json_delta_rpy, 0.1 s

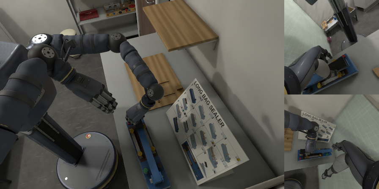R 440 29 439, 0 0 -100, 100 0 0, 96, tips 15 -12 123, 21 106 124, 4 106 125, -13 107 122, -28 104 102. L 512 129 154, 0 0 -100, 80 61 0, 30, tips 15 -16 125, 15 -78 125, 6 -43 74, -10 -40 66, -22 -39 60. Camera 728 -245 931, -24 55 -80, 95 30 -8

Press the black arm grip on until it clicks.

{"left": {"position": {"x": 1.7, "y": 1.2, "z": -1.6}, "grip": 0.32}}
